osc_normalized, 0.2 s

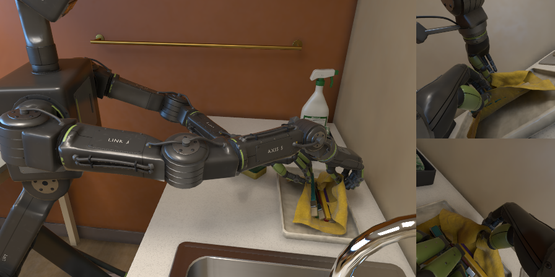R 775 -157 996, 19 10 -98, 97 12 20, 0, tips 16 45 122, 22 58 125, 4 55 124, -12 52 122, -27 55 109. L 687 -128 984, 67 -27 -69, -64 27 -72, 0, tips 16 -46 122, 22 -58 125, 4 -54 124, -13 -52 122, -27 -53 109. Base. Camera 341 -809 1483, 10 88 -46, 99 -11 0

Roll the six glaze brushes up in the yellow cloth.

[-0.024, 0.003, 0.005, 0.000, 0.041, 0.014, 1.00, 0.000, 0.000, 0.000, 0.000, 0.000, 0.000, 0.000, 0.000, 0.000, 0.000, 0.000, 0.000, 0.000, 0.000, 0.000, -0.015, 0.001, 0.026, -0.017, -0.034, 0.000, 1.00, 0.000, 0.000, 0.000, 0.000, 0.000, 0.000, 0.000, 0.000, 0.000, 0.000, 0.000, 0.000, 0.000, 0.000, 0.000, 0.000, 0.000, 0.000]
